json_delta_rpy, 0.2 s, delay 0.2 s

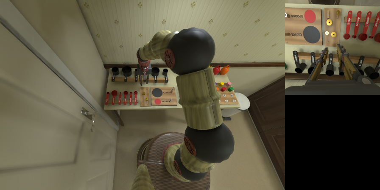R 547 234 111, -1 -2 -100, -19 98 -2, 32. Camera 41 200 866, 46 4 -89, 10 -100 0

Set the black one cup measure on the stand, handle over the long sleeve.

{"arm": {"position": {"x": 22.4, "y": 49.2, "z": -1.0}, "rotation": {"roll": -0.1, "pitch": 0.0, "yaw": -1.7}}}
